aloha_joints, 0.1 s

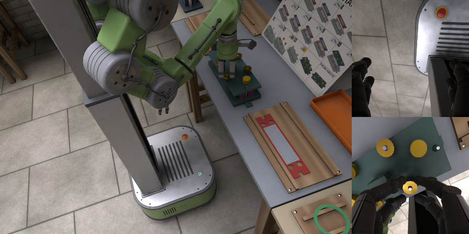R joints -23 -50 71 94 115 154 -104, 317 -97 896, 0 0 -100, -46 -89 0, 12, tips 19 -14 146, 18 14 146, -18 16 146, -18 -16 146. L joints -16 -41 19 68 17 -72 128, 67 215 526, -24 12 -96, -2 -99 -12, 126, tips 18 74 147, 18 -74 147, -18 -74 147, -18 74 147. Torso joints 717. Base. Camera 21 -769 1601, 7 62 -78, 94 -30 -15
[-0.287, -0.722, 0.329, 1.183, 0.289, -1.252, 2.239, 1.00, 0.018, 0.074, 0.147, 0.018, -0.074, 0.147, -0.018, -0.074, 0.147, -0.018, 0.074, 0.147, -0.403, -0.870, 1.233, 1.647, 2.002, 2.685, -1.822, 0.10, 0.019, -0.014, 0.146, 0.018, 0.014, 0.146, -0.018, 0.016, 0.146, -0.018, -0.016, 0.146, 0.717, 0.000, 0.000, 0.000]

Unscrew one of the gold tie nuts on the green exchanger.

[-0.287, -0.719, 0.328, 1.180, 0.289, -1.250, 2.239, 1.00, 0.018, 0.074, 0.147, 0.018, -0.074, 0.147, -0.018, -0.074, 0.147, -0.018, 0.074, 0.147, -0.405, -0.862, 1.224, 1.650, 1.988, 2.700, -1.327, 0.03, 0.019, -0.009, 0.144, 0.018, 0.007, 0.143, -0.018, 0.007, 0.143, -0.018, -0.007, 0.143, 0.718, 0.000, 0.000, 0.000]
